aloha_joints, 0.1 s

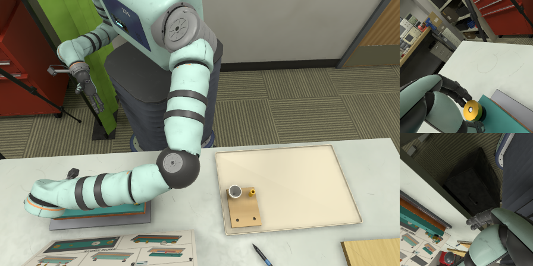R joints -9 18 -21 134 -138 75 -52, 307 -18 134, 43 87 25, -21 36 -91, 81, tips 13 -10 103, 18 89 104, 3 90 105. L joints 66 56 -65 84 101 -51 -3, 579 180 86, -1 1 -100, -60 80 2, 36, tips 13 -15 104, 18 -63 105, 3 -63 105. Torso joints 219. Base. Camera 417 578 792, -38 -33 -87, -69 72 3
[1.148, 0.975, -1.134, 1.468, 1.760, -0.895, -0.055, 0.44, 0.013, -0.015, 0.104, 0.018, -0.063, 0.105, 0.003, -0.063, 0.105, -0.156, 0.312, -0.366, 2.344, -2.402, 1.305, -0.912, 1.00, 0.013, -0.010, 0.103, 0.018, 0.089, 0.104, 0.003, 0.090, 0.105, 0.219, 0.000, 0.000, 0.000]

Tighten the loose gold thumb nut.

[1.133, 0.997, -1.158, 1.629, 1.282, -0.921, 0.743, 0.44, 0.013, -0.015, 0.104, 0.018, -0.063, 0.105, 0.003, -0.063, 0.105, -0.156, 0.311, -0.366, 2.344, -2.403, 1.305, -0.911, 1.00, 0.013, -0.010, 0.103, 0.018, 0.089, 0.104, 0.003, 0.090, 0.105, 0.219, 0.000, 0.000, 0.000]
